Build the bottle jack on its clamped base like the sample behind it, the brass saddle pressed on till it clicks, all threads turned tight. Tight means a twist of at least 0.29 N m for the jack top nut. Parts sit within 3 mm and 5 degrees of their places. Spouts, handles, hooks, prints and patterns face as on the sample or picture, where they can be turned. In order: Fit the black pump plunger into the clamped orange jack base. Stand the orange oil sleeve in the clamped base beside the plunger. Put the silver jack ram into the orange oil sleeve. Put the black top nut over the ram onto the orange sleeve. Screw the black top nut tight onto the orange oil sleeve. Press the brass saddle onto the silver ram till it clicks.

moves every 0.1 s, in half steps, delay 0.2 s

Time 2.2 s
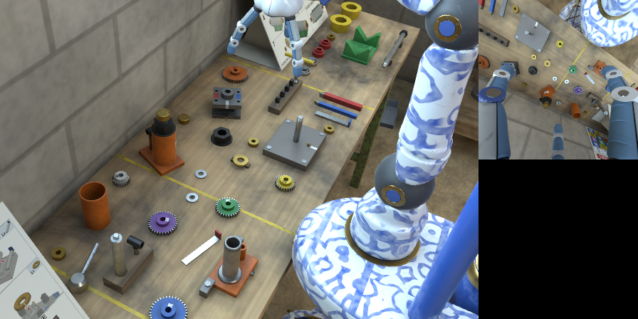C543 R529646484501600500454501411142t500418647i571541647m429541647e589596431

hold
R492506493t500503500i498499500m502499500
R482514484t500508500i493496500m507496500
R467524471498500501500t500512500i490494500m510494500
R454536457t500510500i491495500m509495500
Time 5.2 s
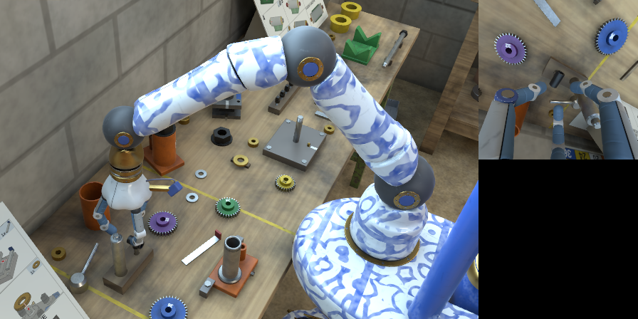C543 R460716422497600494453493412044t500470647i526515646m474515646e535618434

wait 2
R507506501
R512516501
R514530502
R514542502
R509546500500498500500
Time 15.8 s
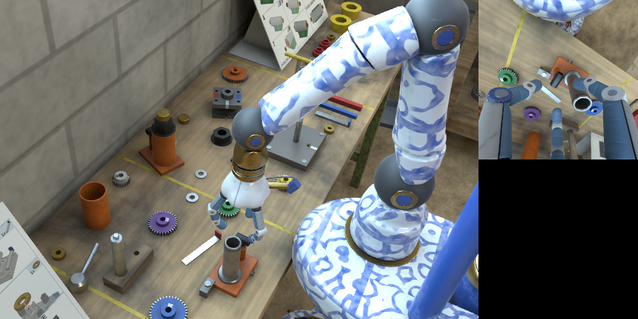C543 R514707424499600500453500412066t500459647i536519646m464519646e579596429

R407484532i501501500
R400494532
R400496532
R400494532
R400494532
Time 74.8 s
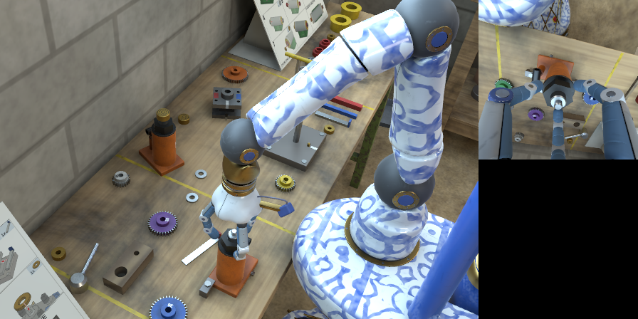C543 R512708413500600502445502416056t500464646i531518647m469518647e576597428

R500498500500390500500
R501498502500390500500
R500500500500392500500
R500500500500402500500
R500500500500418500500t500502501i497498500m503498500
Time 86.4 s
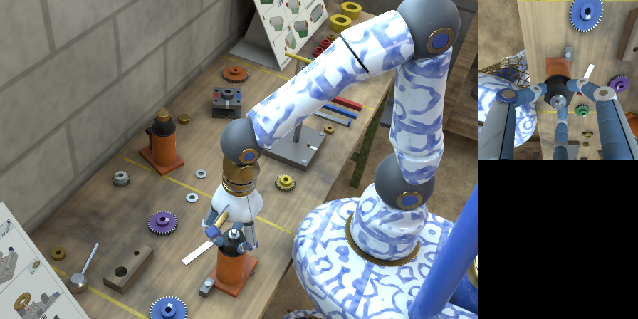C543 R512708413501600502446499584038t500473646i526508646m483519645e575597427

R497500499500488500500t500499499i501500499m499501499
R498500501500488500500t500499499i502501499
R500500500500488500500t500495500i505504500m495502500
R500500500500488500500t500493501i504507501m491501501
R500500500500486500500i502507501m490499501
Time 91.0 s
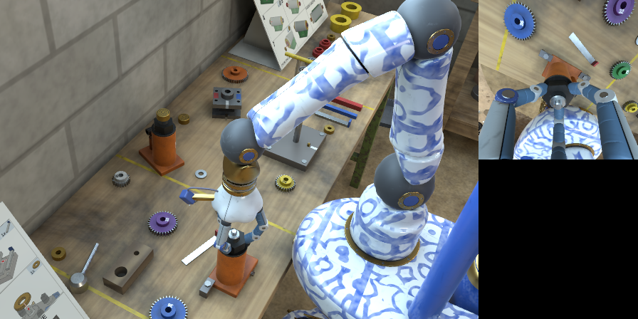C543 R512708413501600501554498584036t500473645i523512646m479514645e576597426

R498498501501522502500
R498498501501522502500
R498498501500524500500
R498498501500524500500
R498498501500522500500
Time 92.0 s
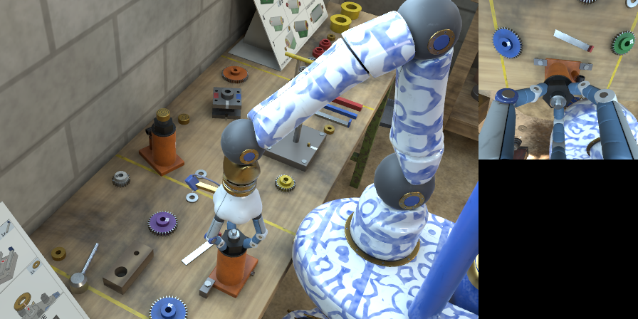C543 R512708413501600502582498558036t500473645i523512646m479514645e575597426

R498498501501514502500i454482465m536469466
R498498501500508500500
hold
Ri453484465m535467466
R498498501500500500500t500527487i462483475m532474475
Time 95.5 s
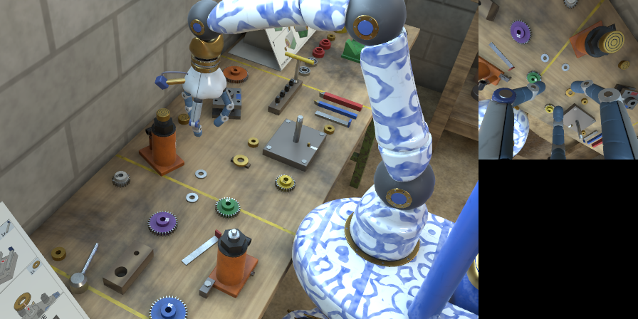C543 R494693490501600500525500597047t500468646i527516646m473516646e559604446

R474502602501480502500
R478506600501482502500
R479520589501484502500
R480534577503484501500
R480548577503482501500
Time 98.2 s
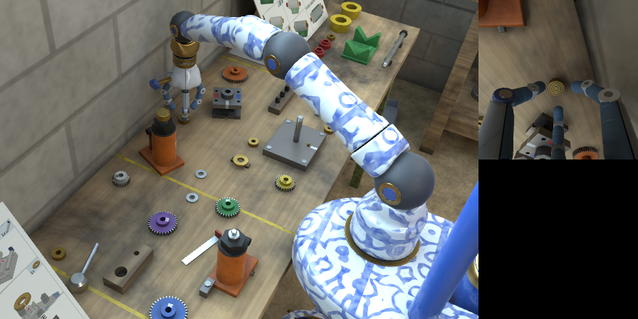C543 R482734541500600500486500599047t500468646i527516646m473516646e536650484

R502518499t500512500i490494500m509494500
R500508500t500511500i490495500m510494500
Rt500509496i488493495m512493495
Rt500520488i474485482m525486483
Rt500527482i466480472m533481473
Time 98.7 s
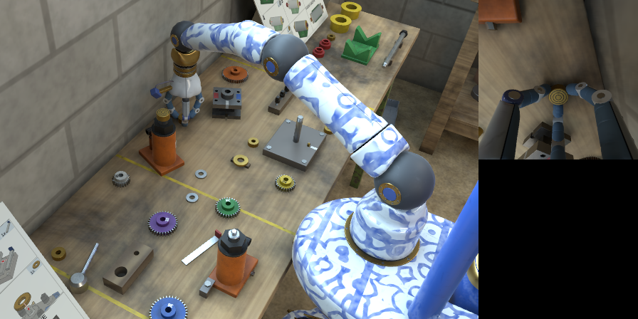C543 R482738540500600500486500599027t500479646i519511646m481510646e535651484

Rt500523487i472483479m528485480
Rt500524487i470482478m530484479
R500496500t500524486i470482477m530484478
R500484500
R500468500i470481477
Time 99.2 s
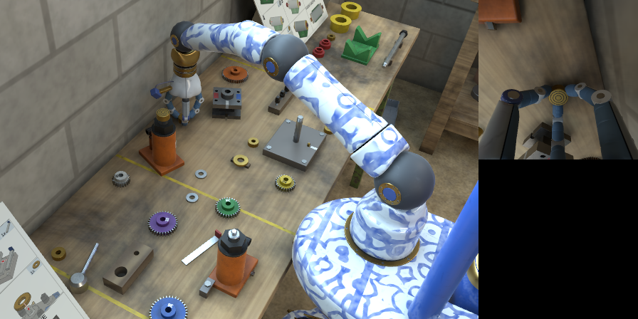C543 R482737540500600500486500599025t500480645i518511645m482510645e535651484

R501442497
R501416493t500526485i468480475m532483476
R505404478t500529481i464478469m536481470
R510402460t500532478i461477464m539479465e525428473
R515410441t500533477i460476462m540478463e531418462
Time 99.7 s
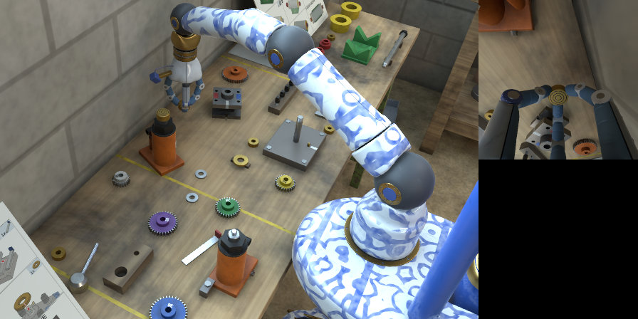C543 R482718537500600500486500599024t500480645i518510645m482510645e538641481

R519422425i460476461e531416448
R522434413497500499500e533418438
R524444408e537426437
R524456403
R525468396
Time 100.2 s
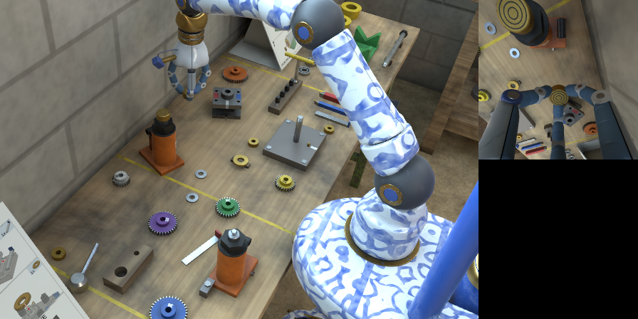C543 R488699515499600500486500599024t500481644i518510645m482510645e548619466

R526476393
R526484393
R526488393
R526488393
R527488391
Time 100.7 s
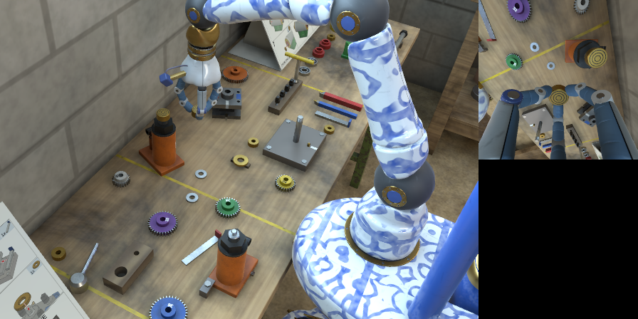C543 R494694488499600500486500599024t500481644i518510645m482510645e560604448

R527488391
R527488391
R526488393
R526488393
R525488392
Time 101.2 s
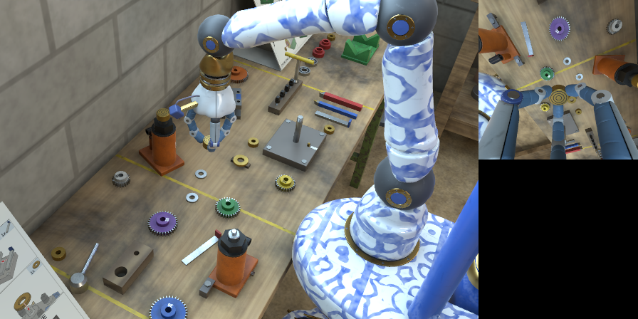C543 R502690456499600500486500599024t500481644i518510645m482510645e573598435

R527486391
R527486391
R525488392
R525490396
R521500411
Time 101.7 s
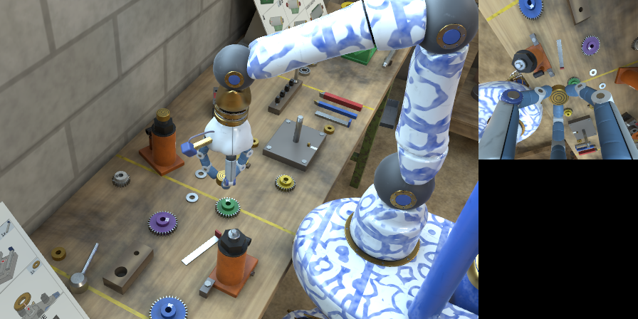C543 R509687426499600500486499599024t500481644i518510645m482510645e585596428

R517512431t500532479m540477462
R508530459
R503542483
R502534495
R500520500498500501500
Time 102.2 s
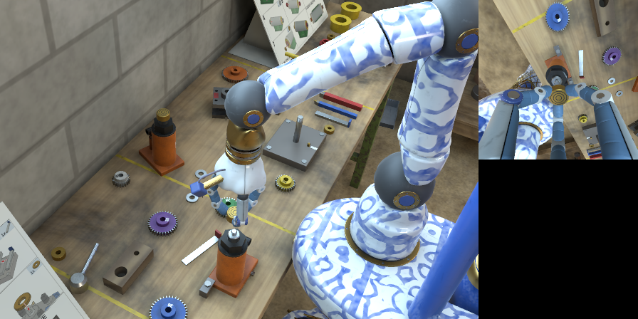C543 R512694413499600500486500599024t500481644i518510645m482510645e585596426

hold
R500502500
hold
hold
hold
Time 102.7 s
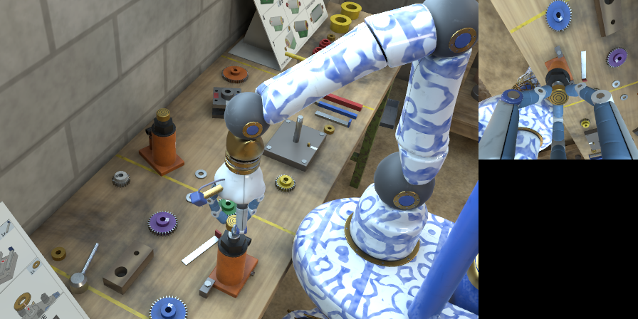C543 R512696413499600499486501599024t500481644i518510645m482510645e584596426

R500506500502500499500
R501512497505500497500
R501516497505500497500
R502516499
R501518502502500499500
R500518500
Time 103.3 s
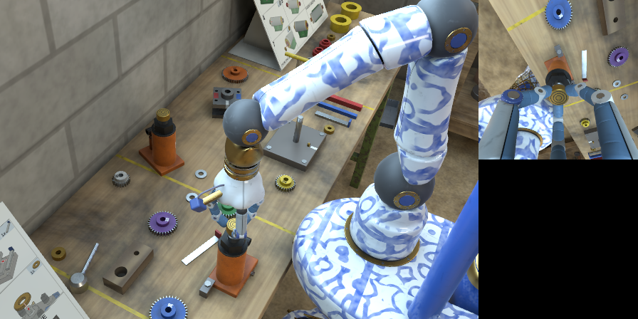C543 R512699413500600502486498599024t500481644i518510645m482510645e581596427

R500520500
R500526500
R500532500500500500500t500533477i460476462m539477463
R500534500
R500532500
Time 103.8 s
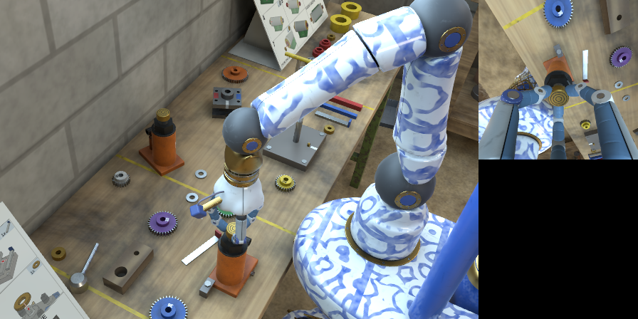C543 R512702413500600503486497599024t500481644i518511644m483510644e579596427

Ri460476464m539477466
R501528502
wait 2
R501518502
R501508502
R501500502
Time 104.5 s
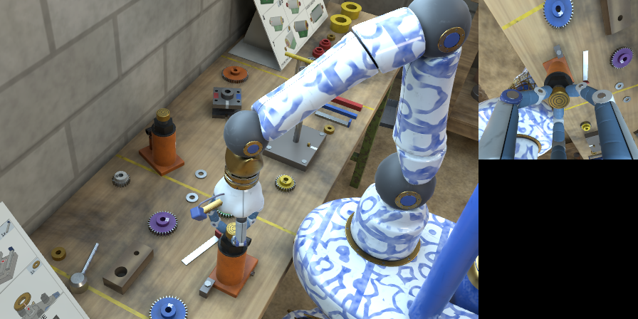C543 R512703413499600503486497599024t500481643i518511644m483511643e579597427

R501492502
R500492500
hold
hold
R500496500t500518491i476486485m523486486
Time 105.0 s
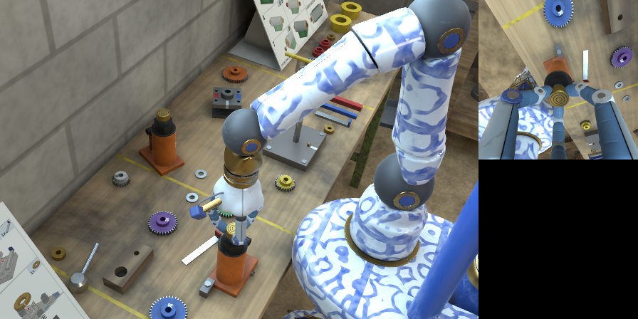C543 R512702413500600503486497599025t500481644i518511645m482511644e580597427

R500498500t500500499i499500500m501500500
Rt500499500i501500500m499500500
R500500500t500499500i501500500m499501500
Rt500499500i501500500
R501498502t500498500i501501500m499501500
R500488500t500489501i509505501m492505501
R502472499t500486501i512507500m488507501
R502446499t500489501i510506500
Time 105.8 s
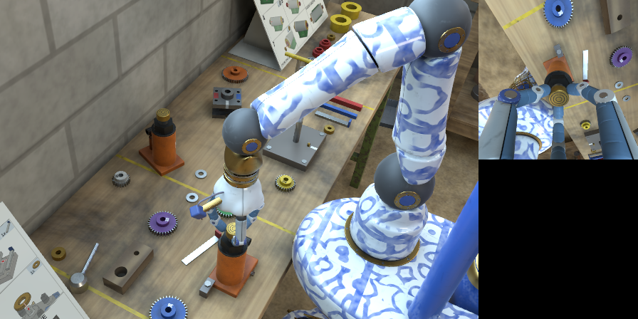C543 R512701413500600503486497599032t500476645i521512645m479512645e580596427

R505424497t500494501i505503501m494503501
R513416494i502501501
R520422491
R519442489m499500500
R514466492
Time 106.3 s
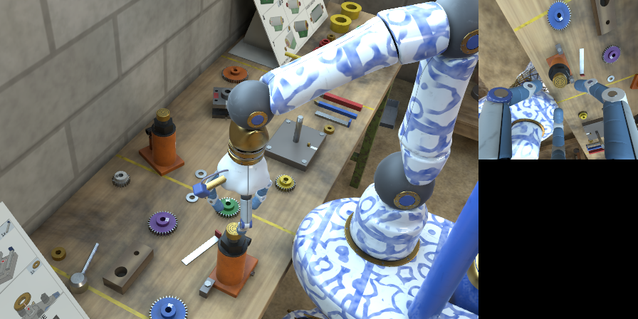C543 R514684412499600503486497599059t500463646i532519647m468519647e591596425

R505486497
hold
R500500500
hold
hold
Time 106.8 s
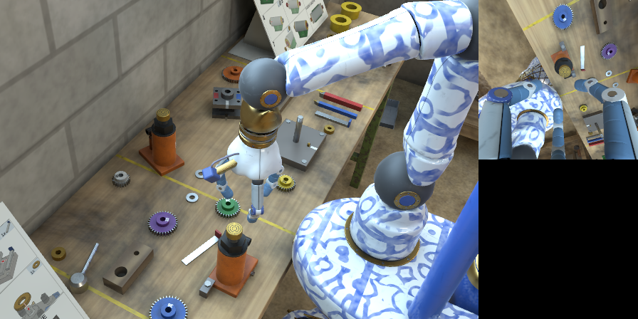C543 R517677411500600503486497599059t500463646i533519647m467519647e594596425

hold
hold
hold
hold
hold
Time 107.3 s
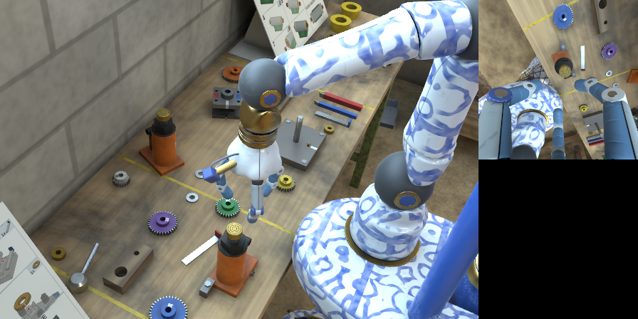C543 R517677411500600503486497599059t500463646i533519647m467519647e594596425

hold
hold
hold
hold
hold
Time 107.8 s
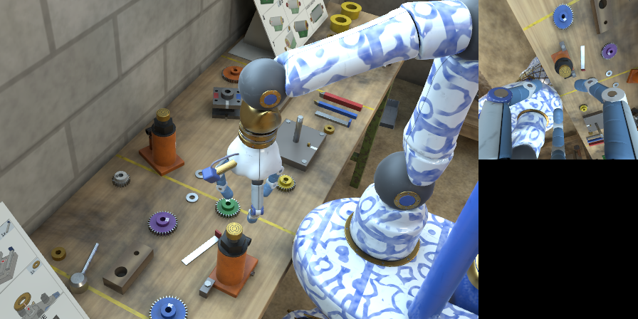C543 R517677411500600503486497599059t500463646i533519647m467519647e594596425

done
